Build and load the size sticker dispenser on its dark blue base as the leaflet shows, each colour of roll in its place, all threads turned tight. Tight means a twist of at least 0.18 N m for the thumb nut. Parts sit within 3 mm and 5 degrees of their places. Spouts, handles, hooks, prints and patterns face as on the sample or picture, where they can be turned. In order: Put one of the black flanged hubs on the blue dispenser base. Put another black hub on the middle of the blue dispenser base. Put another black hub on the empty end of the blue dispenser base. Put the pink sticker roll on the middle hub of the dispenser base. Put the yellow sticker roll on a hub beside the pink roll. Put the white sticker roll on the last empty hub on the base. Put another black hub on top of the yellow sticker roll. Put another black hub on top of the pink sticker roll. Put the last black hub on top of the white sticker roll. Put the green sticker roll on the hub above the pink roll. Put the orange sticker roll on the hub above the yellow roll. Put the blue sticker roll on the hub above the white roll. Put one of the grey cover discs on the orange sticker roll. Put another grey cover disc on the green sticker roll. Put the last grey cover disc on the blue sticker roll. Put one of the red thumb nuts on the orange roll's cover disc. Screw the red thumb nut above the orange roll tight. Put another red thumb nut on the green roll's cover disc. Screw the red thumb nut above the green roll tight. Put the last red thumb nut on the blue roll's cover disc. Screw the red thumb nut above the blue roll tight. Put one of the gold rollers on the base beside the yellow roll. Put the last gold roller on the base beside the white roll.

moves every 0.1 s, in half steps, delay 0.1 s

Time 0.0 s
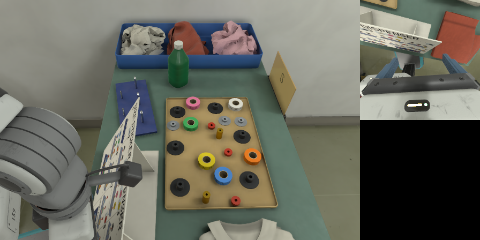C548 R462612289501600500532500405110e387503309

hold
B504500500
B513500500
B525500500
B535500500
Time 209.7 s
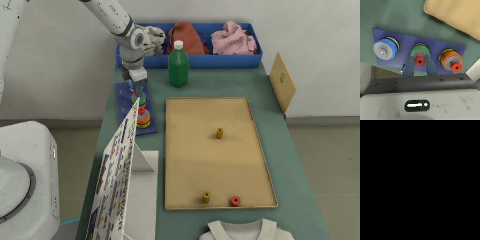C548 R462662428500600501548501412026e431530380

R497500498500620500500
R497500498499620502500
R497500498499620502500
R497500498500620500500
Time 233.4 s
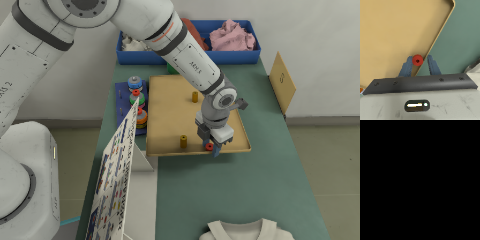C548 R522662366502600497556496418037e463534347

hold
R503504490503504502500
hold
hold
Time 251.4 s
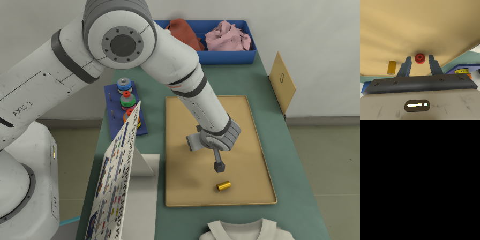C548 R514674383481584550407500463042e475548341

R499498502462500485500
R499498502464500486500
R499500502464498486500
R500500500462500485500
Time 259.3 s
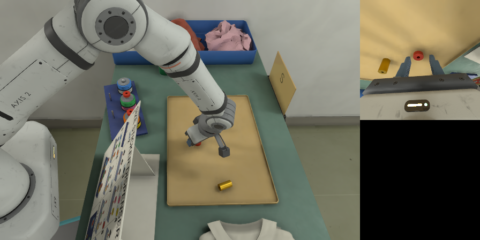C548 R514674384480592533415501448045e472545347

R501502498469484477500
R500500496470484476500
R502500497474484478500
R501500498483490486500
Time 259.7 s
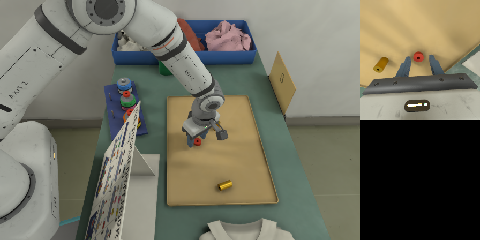C548 R514674383495600508422501437045e466542355

hold
hold
hold
hold
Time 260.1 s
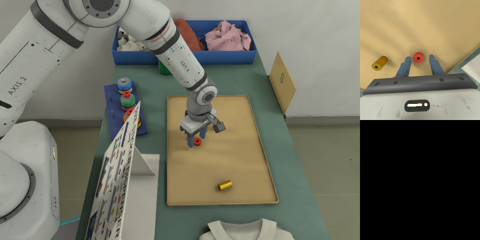C548 R514674383501600501425501434045e464541357

R503504499
R504510500500500500489
R504514500
R503514499
hold
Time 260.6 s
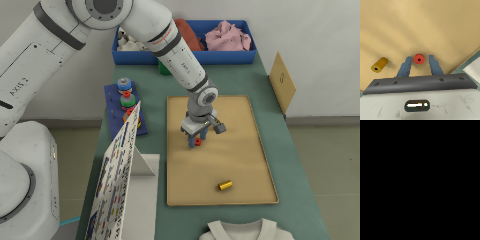C548 R515676383501600501425501434038e465543358

R500502500
hold
R500500500500500500488
hold
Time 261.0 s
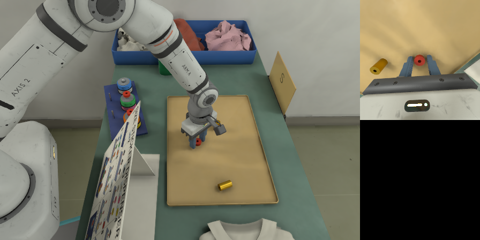C548 R515677383501600501425501434034e466543358

R500500500
hold
R500500500500500500496
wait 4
R500502500
hold
hold
R500490500
R495474504500498500500
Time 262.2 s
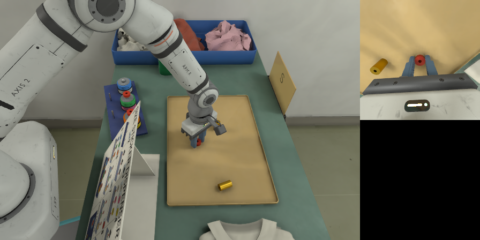C548 R515677383501600501425501434026e466543358

R480456518500488500500
R460446537500476500500
R444450553500466500500
R435462560499462502500
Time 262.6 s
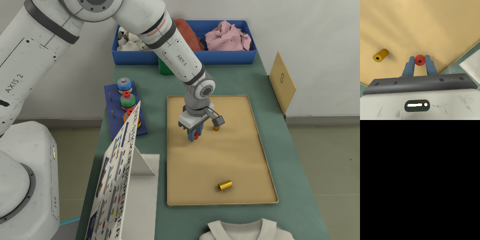C548 R511669387501600501431501428026e461538358

R434474561499460502500
R435480560500460500500
R436484558500460500500
R439484557500460500500
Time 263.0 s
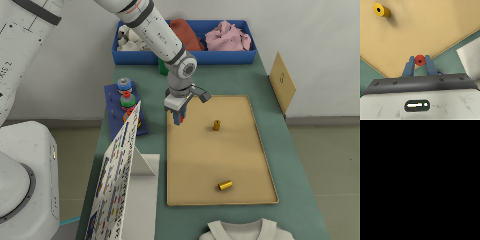C548 R500664397500600500450500413026e451532364

R440488555499460502500
R443486555502460501500
R441486554502460501500
R441486554500460500500
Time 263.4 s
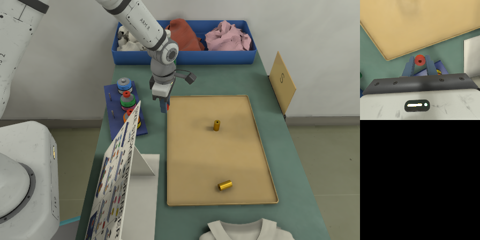C548 R486661410501600500479500402026e444530369

R441488554500460500500
R443486555500460500500
R441486554501460503500
R440486555499460502500
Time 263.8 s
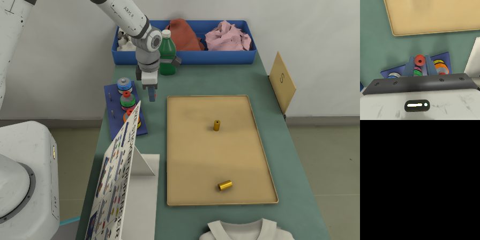C548 R474658421501600500508500400026e436529374

R439486557500460500500
R438484559500460500500
R434486561502460501500
R432490565502460501500
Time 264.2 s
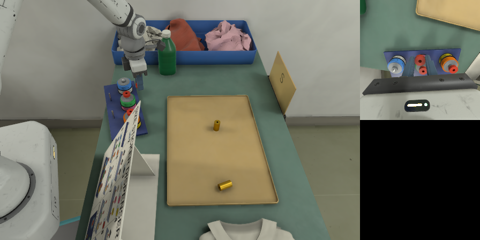C548 R462655433501600500535500406026e429528379

R431498564500462500500
R435506560500468500500
R455518541500480500500
R476522521502484501500
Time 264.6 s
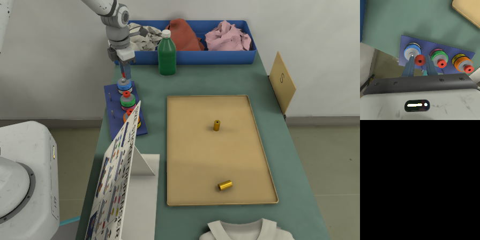C548 R448654445501600500558500419026e422530385

R492516507501456503500
R499506502499418502500
R502500501500396500500
R501498498500392500500
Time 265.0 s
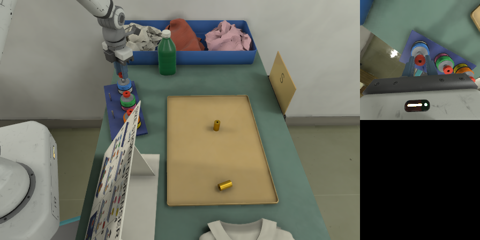C548 R445657448500600500575500434026e421533388

R501498498500390500500
R500500500500390500500
R500500500500390500500
R500500500500390500500
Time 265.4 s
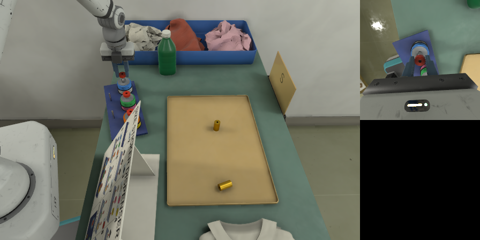C548 R445657448500600500600500503026e421533388

R500500500500390500500
R500500500500390500500
R500500500500390500500
R500498500500390500500
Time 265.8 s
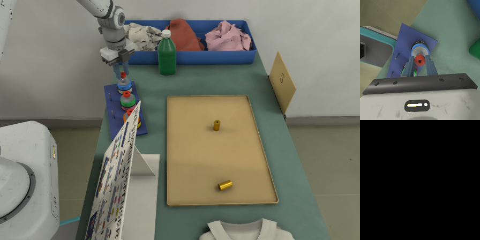C548 R445657448500600500563500578026e421533388

R500498500500390500500
R500500500500390500500
R500500500500390500500
R500500500500390500500
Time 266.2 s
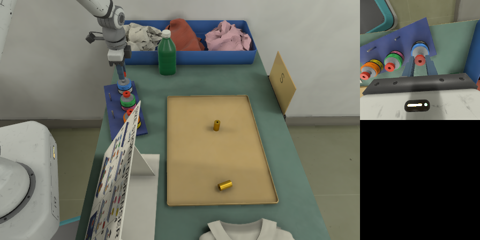C548 R445657448501600501491500600026e421532388

R500498500500390500500
R498500499499396502500
R500500500499432502500
R500500500500472500500
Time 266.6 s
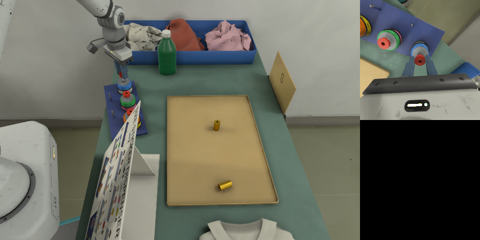C548 R445657448500600500425500566026e421532388

hold
hold
R500500500500500500500
R500504500
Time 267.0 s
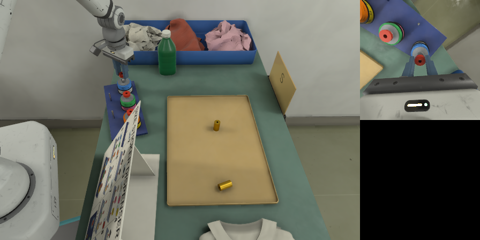C548 R445657448500600501418500557026e421533388

R498508499
R497512498
R498512499
R498512499
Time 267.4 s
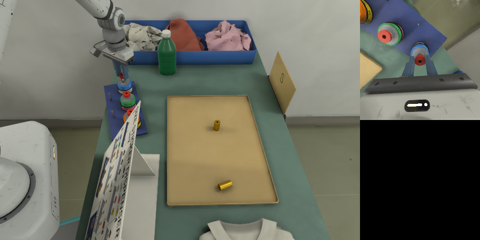C548 R445659448500600501417500556026e421533388

R500510500
R500508500
hold
hold
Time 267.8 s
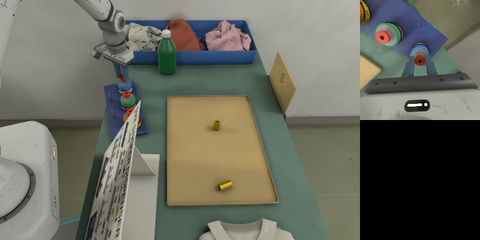C548 R445661448500600501418500557026e421534389

R498504499500546500500
R498504499500592500500
R498504499500618500500
R499504497500620500500
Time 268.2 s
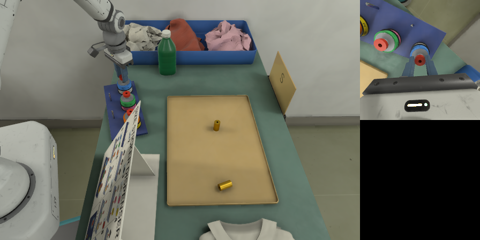C548 R445661448500600501437500578026e421534389

R499504497500622500500
R499504497500622500500
R499504497500622500500
R499504497500622500500
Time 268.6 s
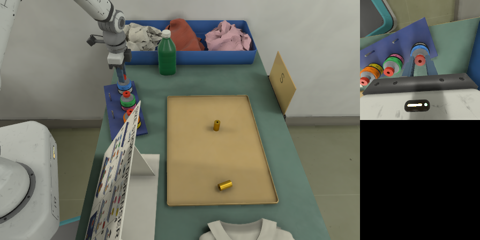C548 R445661448500600501515499599026e421534389

R499504497500622500500
R499504497500622500500
R499504497500622500500
R499504497500622500500
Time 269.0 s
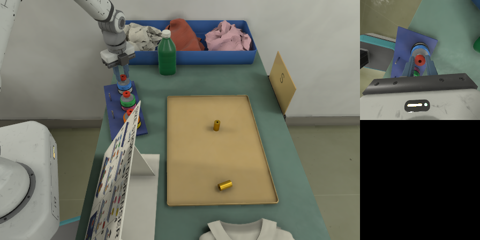C548 R445661448500600501584500555026e421534389

R499504497500622500500
R499504497500622500500
R498504496500622500500
R498504496500622500500
